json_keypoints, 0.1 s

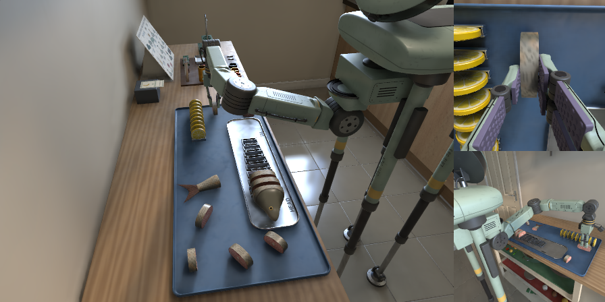R 624 -380 63, 0 0 -100, -100 -1 0, 19. Base. Camera 708 758 700, -9 -77 -63, -99 14 -2
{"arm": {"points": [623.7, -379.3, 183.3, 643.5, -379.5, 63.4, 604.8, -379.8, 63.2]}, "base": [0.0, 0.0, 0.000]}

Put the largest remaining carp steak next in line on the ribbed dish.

{"arm": {"points": [622.6, -374.4, 220.3, 640.0, -374.2, 100.3, 606.0, -375.1, 100.2]}}
